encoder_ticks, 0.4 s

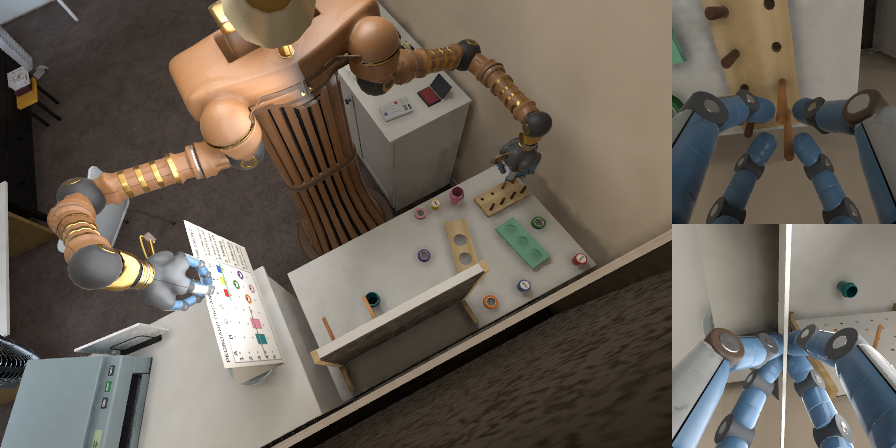R joints 96 104 -60 111 127 -106 -14, 440 -495 1351, 1 21 -98, 75 65 15, 3, tips 0 -11 178, 12 0 178, 0 12 179, -11 0 178. L joints 101 67 -93 114 68 -97 47, 453 598 904, -1 0 -100, -83 -56 1, 29, tips 0 24 179, 24 0 179, 0 -24 179, -25 0 179. Torso joints 354. Base. Camera 854 -187 2141, -43 7 -90, 48 86 -17
3136,3229,1366,3307,3488,844,1886,3,0,-11,178,12,0,178,0,12,179,-11,0,178,3197,2806,992,3350,2817,941,2578,29,0,24,179,24,0,179,0,-24,179,-25,0,179,354,0,0,2048

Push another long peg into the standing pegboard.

3136,3230,1367,3306,3489,843,1885,0,1,7,167,-7,-11,165,-10,-5,168,9,6,165,3200,2787,970,3334,2788,960,2567,19,0,19,179,19,0,179,0,-19,179,-20,0,179,354,0,0,2048
